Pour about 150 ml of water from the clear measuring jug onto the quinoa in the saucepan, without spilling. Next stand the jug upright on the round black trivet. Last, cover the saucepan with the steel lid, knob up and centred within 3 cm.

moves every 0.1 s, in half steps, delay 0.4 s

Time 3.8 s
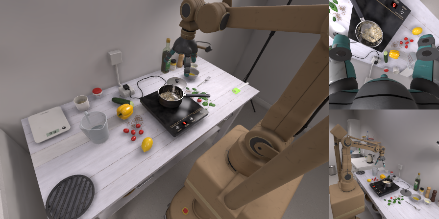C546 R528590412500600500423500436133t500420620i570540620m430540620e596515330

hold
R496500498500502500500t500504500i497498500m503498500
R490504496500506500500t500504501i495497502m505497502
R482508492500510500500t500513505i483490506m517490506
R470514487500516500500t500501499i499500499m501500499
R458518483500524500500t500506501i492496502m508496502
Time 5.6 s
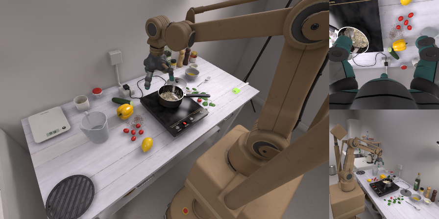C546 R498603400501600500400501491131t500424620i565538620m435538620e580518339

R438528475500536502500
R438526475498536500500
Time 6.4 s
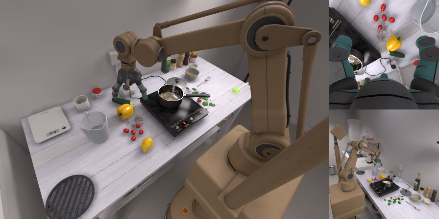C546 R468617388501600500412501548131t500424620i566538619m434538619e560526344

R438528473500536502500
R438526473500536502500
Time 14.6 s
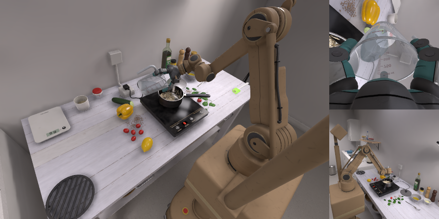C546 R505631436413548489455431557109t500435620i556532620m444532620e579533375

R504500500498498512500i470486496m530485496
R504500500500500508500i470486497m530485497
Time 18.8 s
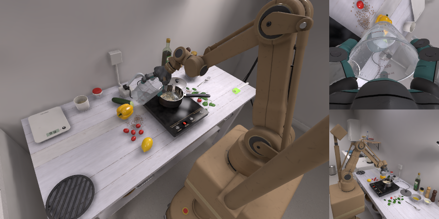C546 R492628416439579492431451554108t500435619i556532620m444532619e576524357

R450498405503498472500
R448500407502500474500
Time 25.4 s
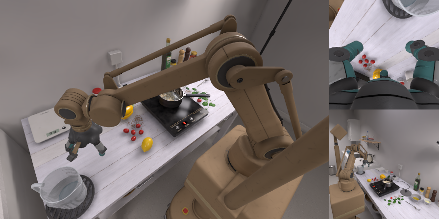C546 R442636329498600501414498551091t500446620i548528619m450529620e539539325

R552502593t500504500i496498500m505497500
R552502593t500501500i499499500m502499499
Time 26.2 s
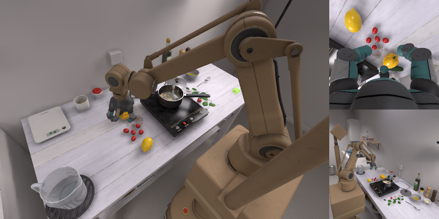C546 R463638368498600501414498551058t500462619i535520619m466520619e551531340

R552504593502500500500
R552502593
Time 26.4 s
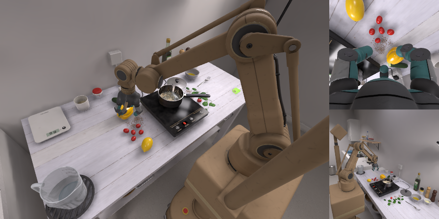C546 R470638381498600501414498551054t500463619i533519619m468519619e553531344

R552502593
R554504595
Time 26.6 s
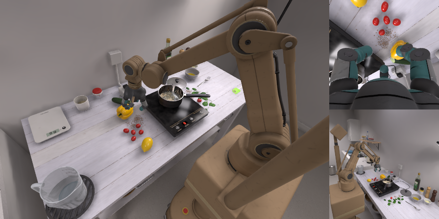C546 R476639391498600501414498551055t500462620i533519620m467519619e555530347

R552504595
R552504593502502498500
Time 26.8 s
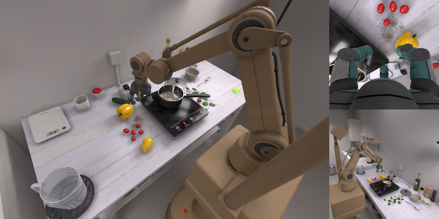C546 R481639401498600501414497551056t500462620i533519620m467519619e557531351

R552504593
R552502593502500500500
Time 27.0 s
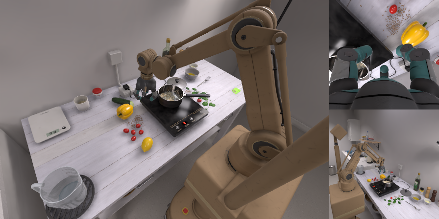C546 R487640411498600501414497551056t500462620i533519620m467519619e559531355

R554502593
R554504593
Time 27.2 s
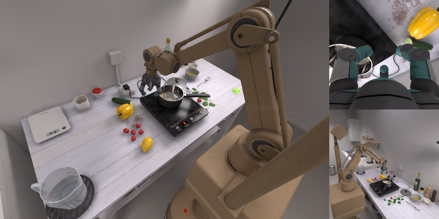C546 R491640419498600501414497551056t500462620i533519620m467519619e560532360

R552504593
R552504593
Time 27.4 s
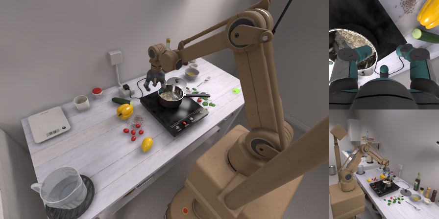C546 R498641432498600502414498552056t500462620i533519620m467519619e561534364

R552506593
R552508593
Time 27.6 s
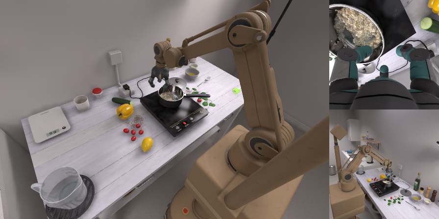C546 R504641442498600502414497552056t500462620i533519620m467519619e563536369

R552512593
R550516591
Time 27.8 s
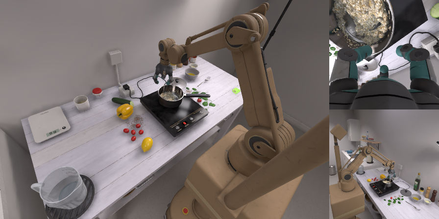C546 R510642453498600502414497552056t500462620i533519620m467519619e564538374

R550520589
R550526589
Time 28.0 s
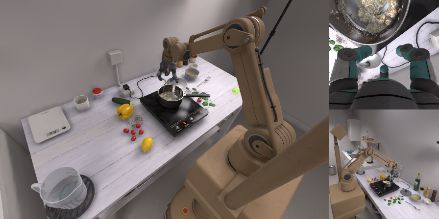C546 R516642463498600502414498552056t500462620i533519620m467519619e566542379

R550530589504500498500
R548532587
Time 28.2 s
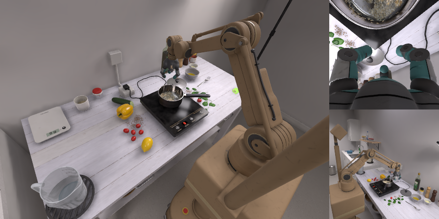C546 R521644473498600502414498552056t500462620i533519620m467519619e567546385

R545534579502500500500
R539538567
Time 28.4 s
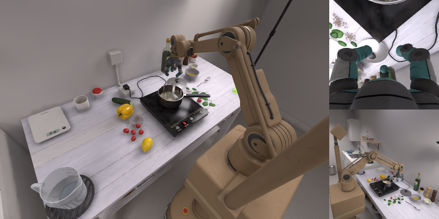C546 R527646483498600502414498552056t500462620i533519620m467519619e569552390

R529542553
R517540534
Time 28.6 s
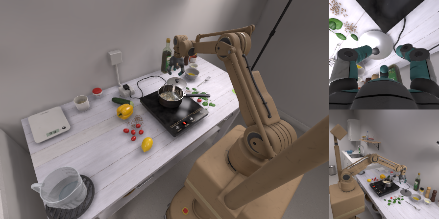C546 R532650493499600503414498551056t500462620i533519620m467519619e570559396

R512534520
R506524508
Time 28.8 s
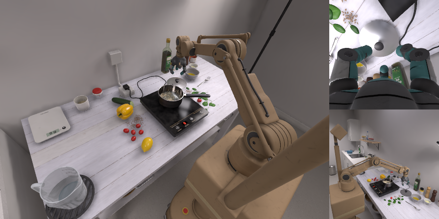C546 R537654501499600503414498551056t500462620i533519620m467519619e572567402

R500516502
hold
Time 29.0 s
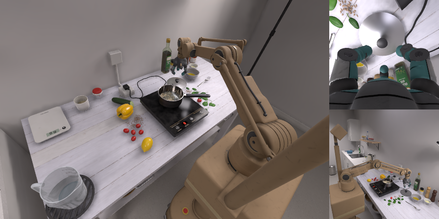C546 R539659507499600503414497551056t500462620i533519620m467519619e573575405

hold
hold
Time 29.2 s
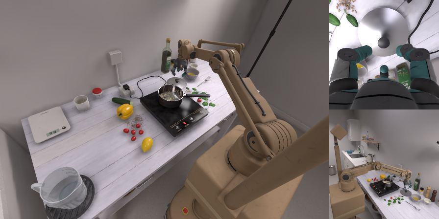C546 R541662509499600503414497551056t500462620i533519620m467519619e573580407

hold
R500508498t500501500i499499500m501500500
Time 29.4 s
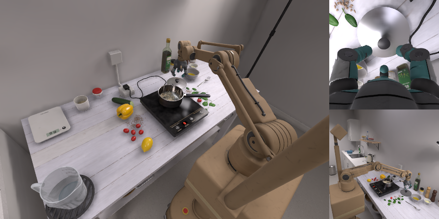C546 R540664509499600503414497551056t500462620i533519620m467519619e573582408

R500520500
R500534500498500500500t500504498i495497498m505497498
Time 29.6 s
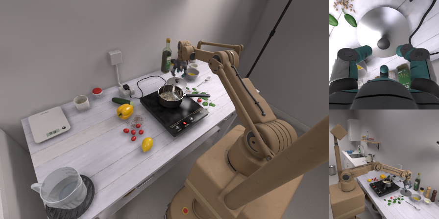C546 R540664509499600503414497551056t500462620i533519620m467519619e573582408

R502546500t500502500i498499500m501499500
R502548500t500501500i498499500m501499500
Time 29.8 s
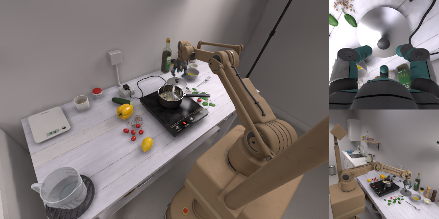C546 R540664509499600503414497551056t500462620i533519620m467519619e573582408

R500544500t500504499i495497498m505497498
R500534500t500501500i499500500m500500501
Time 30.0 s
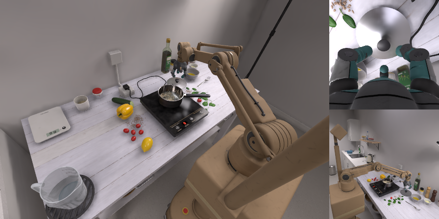C546 R540666509499600503414497551055t500462620i533519620m467519619e573583408

R500526500t500504500i497498500m503499500
R500516500t500503501i498499501m502499501
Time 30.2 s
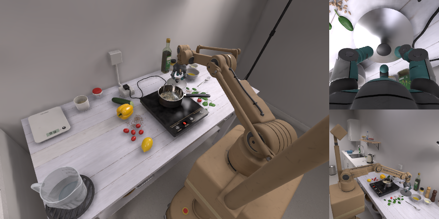C546 R540672509499600502414498551050t500465619i530518619m469518619e573587409

R500508500t500504501i497498501m503498501
Rt500504500i496498500m503498500
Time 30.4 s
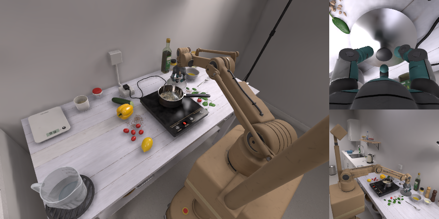C546 R540676509499600502414498552049t500465619i530517619m469518619e573590410

Rt500505500i496498500m504498500
Rt500505500i495497500m505497500
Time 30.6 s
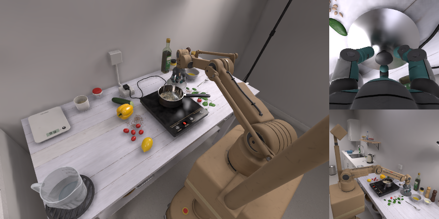C546 R540679509499600502414498551046t500467619i528516619m471517619e573592410

Rt500505500
Ri495497500m504497500
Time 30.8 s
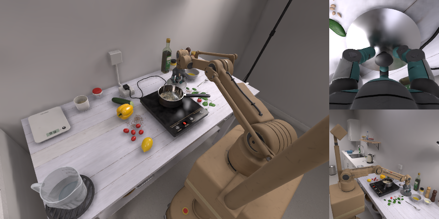C546 R540680509499600502414498551042t500469620i527515620m472516620e573593410

Rt500500499i500500499
R500498500t500505497i493496496m507496496
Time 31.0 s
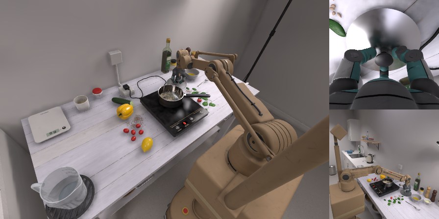C546 R540680509499600502414498551037t500472620i525514620m474515620e573593410

R500490498t500510494i487493491m512493491
R502478496t500511494i486492490m513492490
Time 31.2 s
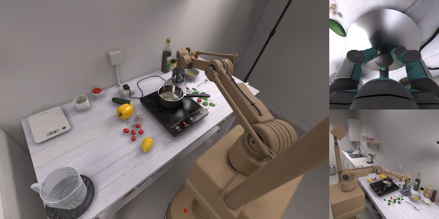C546 R540680509499600502414498551033t500474620i523513620m476514620e573593410

R502462494t500508496i489493493m510494493
R502448492m509495495
